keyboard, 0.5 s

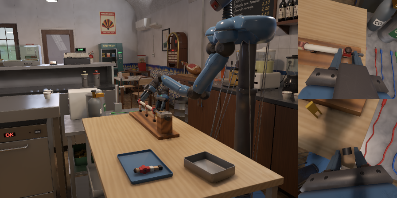R 75 463 1932, -31 87 -38, -77 1 64, 42. L -63 349 1784, -67 70 -24, -34 0 94, 35. Base. Camera 483, 0 19 98, 100 2 0

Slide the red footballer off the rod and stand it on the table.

R> d3 r10 w5 L> x35
